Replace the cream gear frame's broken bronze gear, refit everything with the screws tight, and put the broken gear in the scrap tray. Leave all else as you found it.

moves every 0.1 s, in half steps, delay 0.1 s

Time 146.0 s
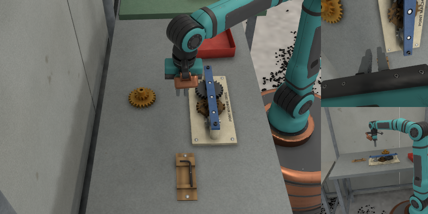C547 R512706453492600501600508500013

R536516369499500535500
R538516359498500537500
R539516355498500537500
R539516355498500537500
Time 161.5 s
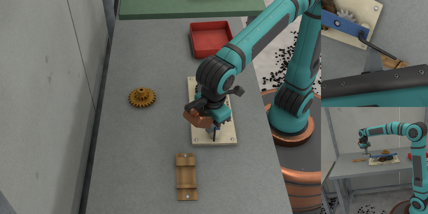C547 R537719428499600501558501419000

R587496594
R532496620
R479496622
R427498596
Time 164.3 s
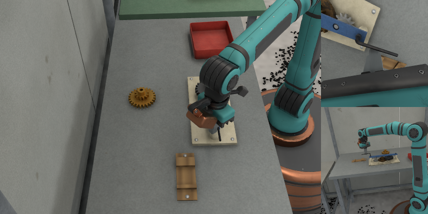C547 R537718428499600501558501419000

R565496610
R506496622
R456498616
R409498580
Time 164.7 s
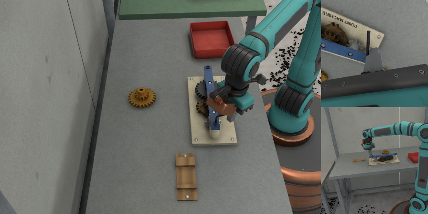C547 R549718442499600500558500418000

R383498536
R382498476
R400498427
R449498391
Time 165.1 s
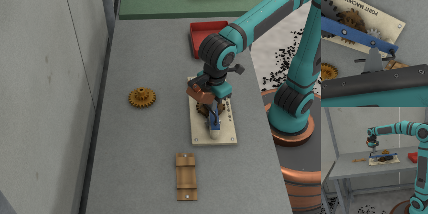C547 R533718450500600500558500418000

R500496378
R558496393
R598496425
R623496479
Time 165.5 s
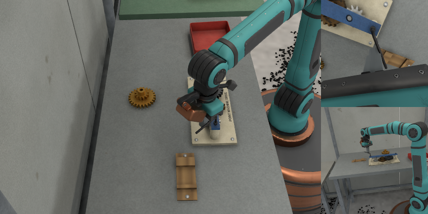C547 R529718432500600501558501418000

R624496532
R595496584
R553496614
R494498622
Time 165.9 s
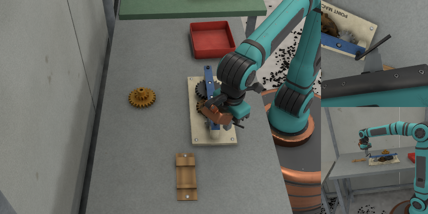C547 R547717433499600500558501419000

R443498610
R402498569
R379498522
R385498465
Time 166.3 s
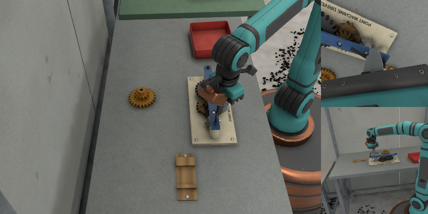C547 R542717451500600500558500418000

R409498418
R461498388
R512496378
R569496398
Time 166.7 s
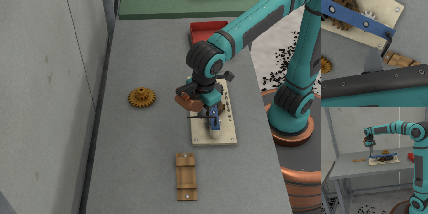C547 R526717441500600500558500418000

R608496434
R625496492
R620496545
R583496592
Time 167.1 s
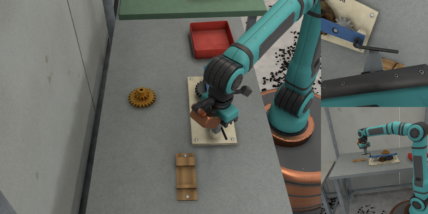C547 R542717429499600501558501419000

R541496619
R482498620
R433498602
R395498558
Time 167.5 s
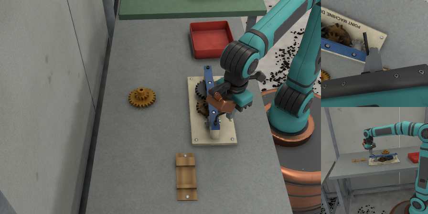C547 R549717444499600500558500419000

R379498511
R389498453
R417498412
R457498400
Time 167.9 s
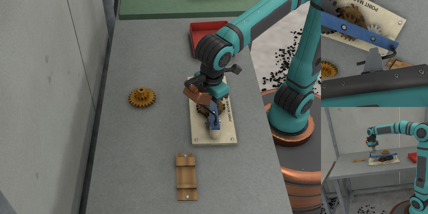C547 R531717449500600500558500419000

R491496413
R507496446
R509496473
hold
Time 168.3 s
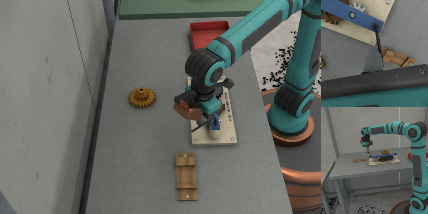C547 R526717435500600501558501419000

hold
hold
hold
R501496504499500497500
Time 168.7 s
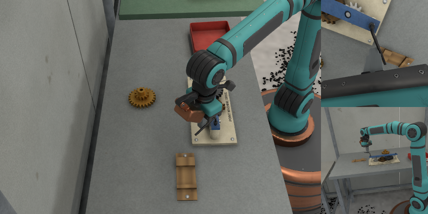C547 R526717433500600500558500419000

R499494508496500494500
R498492512486498485500
R498490514475498475500
R497490510464498463500
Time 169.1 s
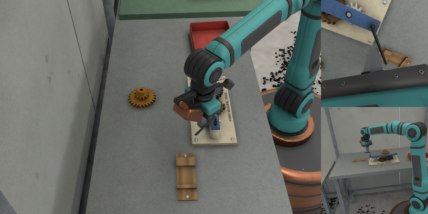C547 R526717434503600498558497419000

R498488506456498454500
R500488500452498448500
R501486498448498445500
R503486497447498445500
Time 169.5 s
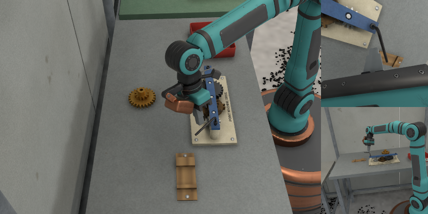C547 R525715435526594477555466424000

R501486496448498445500
R501486496450498448500
R501486496455498452500
R503488499464498461500
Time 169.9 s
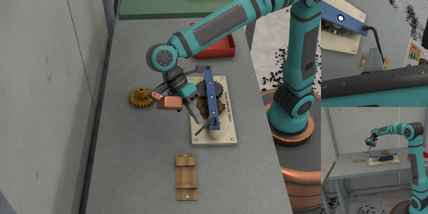C547 R525713434554568450537428442000

R503490499473500472500
hold
hold
R502498501499500497500
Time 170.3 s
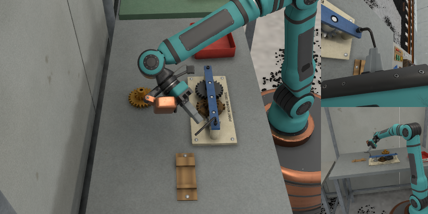C547 R525712433563551442525416453000

hold
R501498503
hold
R504496501500500500516
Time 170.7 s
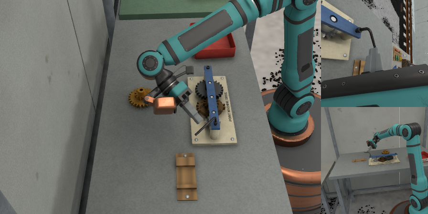C547 R525713433564550442524415453000

R506498500
R508500496501498503500
R510502495501498504500
R513504494
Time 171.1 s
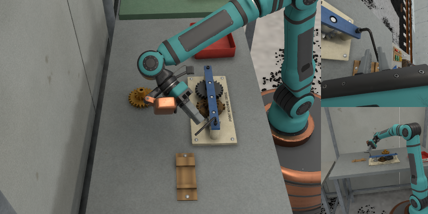C547 R526713433564551442525415453016

R515506492501498504500
R516506490
R516506490
R513506492
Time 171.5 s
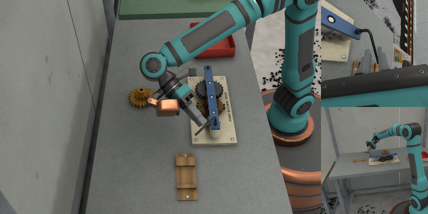C547 R527714432564552443527416453016

R510504495
hold
hold
hold
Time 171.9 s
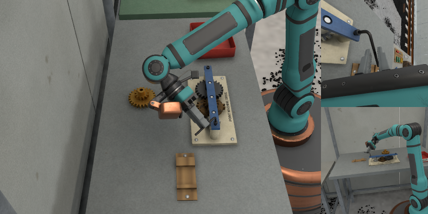C547 R529715430564552443527416453016

R502498501500500500484
hold
hold
hold
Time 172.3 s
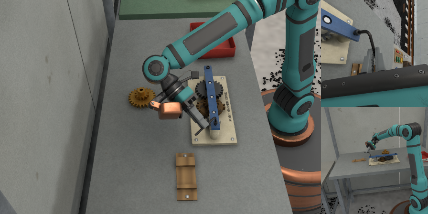C547 R529715430564552444527416453005

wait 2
R504496501497500501500
R504494501496498505500
R506492502491494510500
R508490502487490513500
R508488502485488514500
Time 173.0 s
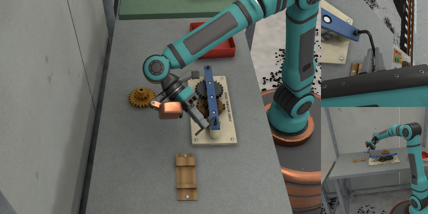C547 R529715430563553443531416456005

R508486502486488512500
R506484502489492509500
R504484501
R503484503497498503500
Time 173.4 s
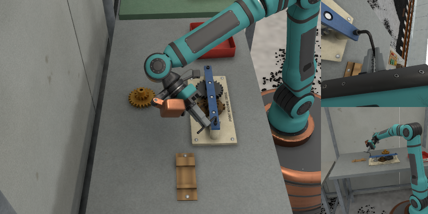C547 R530713430563552443538415464005

R503486503
R501488503
R502490501
R502492501
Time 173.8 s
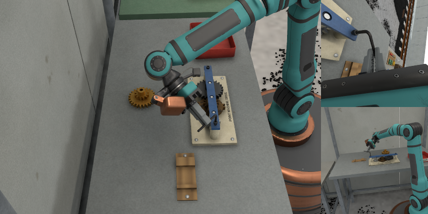C547 R530711430563552443539415465005

hold
hold
hold
R503490503
R503484505500502500500
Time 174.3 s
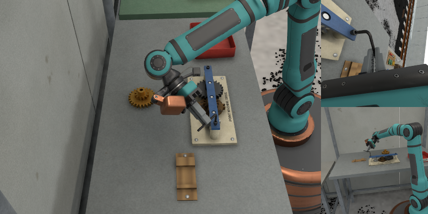C547 R530711430563552443539415465005

R503476518506510502500
R503472537511522504500
R504476571518540508500
R503486600524558510500
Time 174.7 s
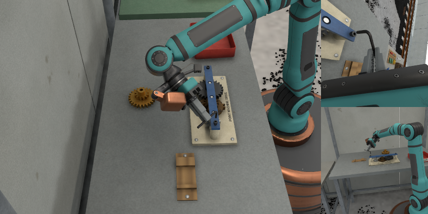C547 R530708432560554441538416461005

R504494623525574512500
R504500636525584512500
R502502642521588513500
R501502645517590512500
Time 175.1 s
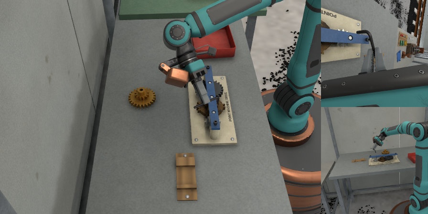C547 R531707453529566431520425437005

R500500647511592510500
R502500648505594510500
R502498650500594513500
R503498651494594513500
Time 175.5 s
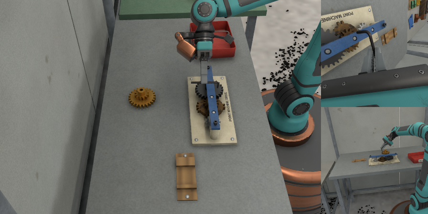C547 R530707476488570430489429430005

R503496652489592513500
R503496652482590515500
R503498646478586516500
R503502633477578518500
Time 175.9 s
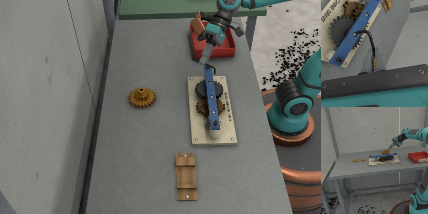C547 R531706498454565439465424445005

R503512606480560515500
R503522575486542510500
R501526542
R500524519
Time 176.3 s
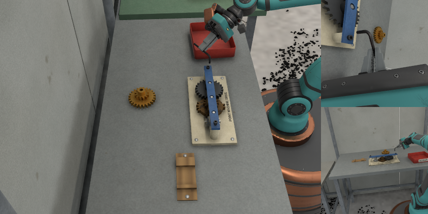C547 R531708517429553453456415470005

R500514506499504502500
hold
hold
hold
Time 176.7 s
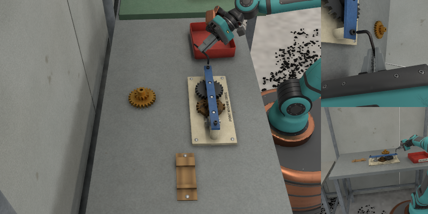C547 R531711519426552456456414473005

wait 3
R501500498
hold
hold
R500498500
hold
hold
R500502500
R501506498
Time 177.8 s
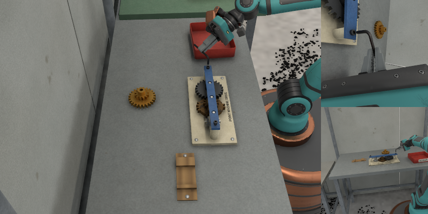C547 R531711519426552456456414473005

R501510498
R501510498
R502510501
R500508500498498499500
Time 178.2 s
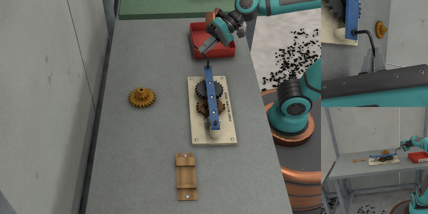C547 R531713519426552456456414473005

R501506498498494499500
R497502495500488500500
R499500497500488500500
R498500499
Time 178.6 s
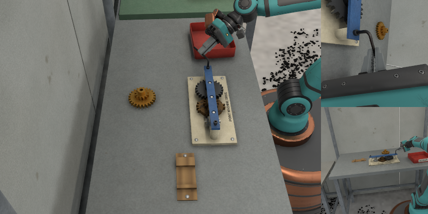C547 R531714518428552453457414472005

R501500503500502500500
R503500505500512500500
R506500506502520501500
R507500504502522501500
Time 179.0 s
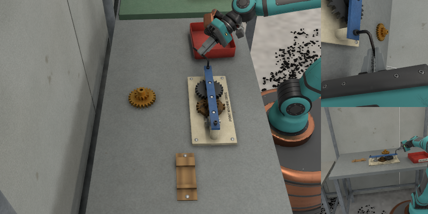C547 R531714518428552453457414472005

hold
R504500499500504500500
R501502498500494500500
R499502497500488500500
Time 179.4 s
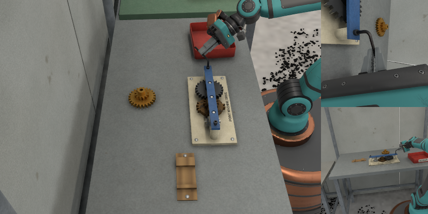C547 R531714519424552460454414476005

hold
R498500499500494500500
hold
hold
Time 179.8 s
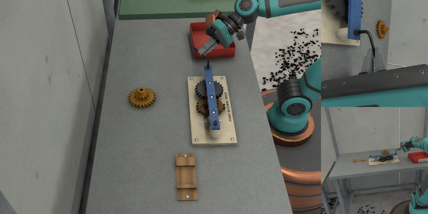C547 R531715519426552456456414473005

hold
R500498500500496500500
R499498497500490500500
R496498494500482500500
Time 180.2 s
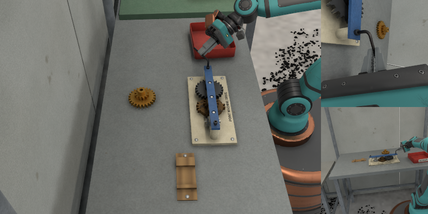C547 R531715519427552455456414473005

R492498493500472500500
R489498490500464500500
R487498487499460502500
R487498487501458503500
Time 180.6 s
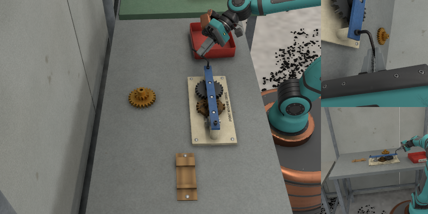C547 R529715517437552442461415465005

R488498486501458503500
R490498486501458503500
R490498486499458502500
R492498487499460502500
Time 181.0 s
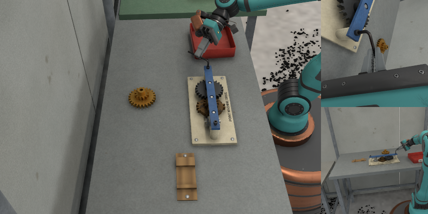C547 R528715515450552430470415458005

R494498487500462500500
R495498490501470503500
R496498492501478503500
hold
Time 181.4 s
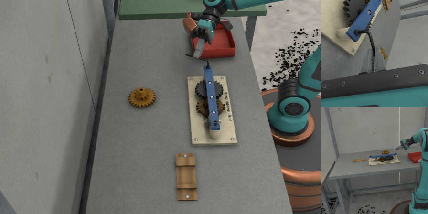C547 R527715513466552422479414453005

hold
hold
hold
R500498500500500500510
R500498500500500500509
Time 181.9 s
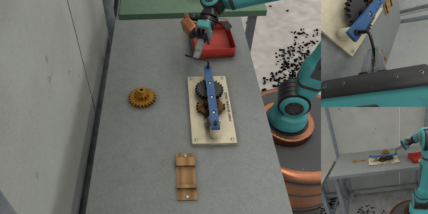C547 R526715512468552420481414452005

hold
R503498499501500503500
R504496501
R504494506
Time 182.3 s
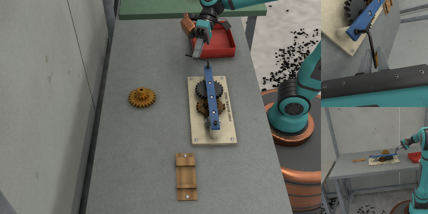C547 R526715512468552420481414452014

R506490513504502499500
R512486521512502495500
R517484526525500489500
R520486528542500482500
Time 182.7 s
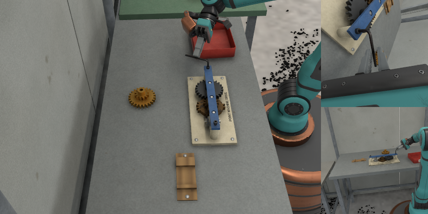C547 R527714515468555423480416449014

R519492527559502475500
R519498525571502470500
R514504521575502470500
R510512516578502469500
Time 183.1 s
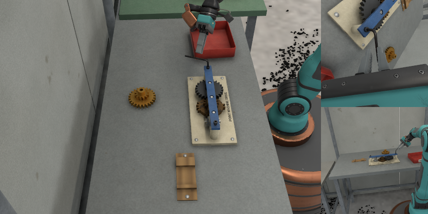C547 R530713518476577440471436429014

R505522510575502470500
R503526505573502471500
R503522503562502476500
R502516501548502482500
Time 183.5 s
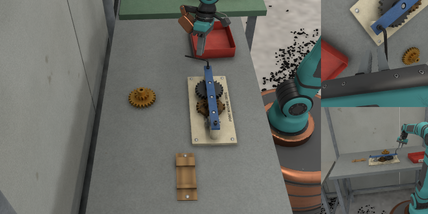C547 R531716520491597478462476411014

R502508501529502488500
R502504501515500494500
hold
hold
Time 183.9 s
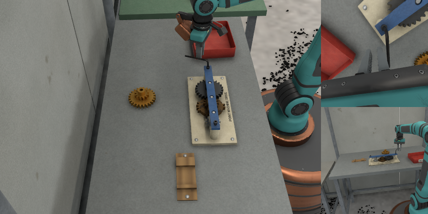C547 R531718520499600499460499408014

hold
R484498484500500500486
R470498463
R463498425
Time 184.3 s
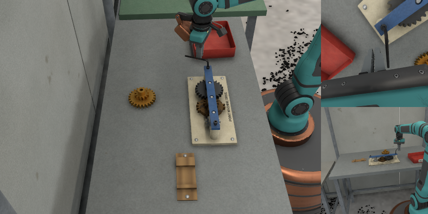C547 R530718520500600500460500408000

R476498393
R516498381
R559498389
R601496428
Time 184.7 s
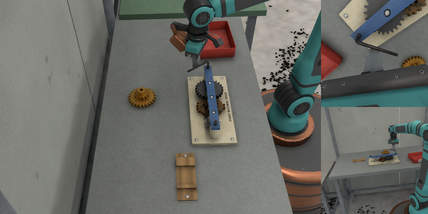C547 R527719503500600501460500408000

R624496475
R621496535
R597498582
R547498614
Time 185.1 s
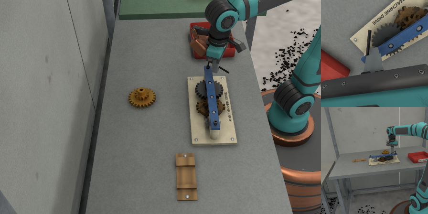C547 R545718500499600500460500408000

R496498623
R439498604
R399498572
R379498517
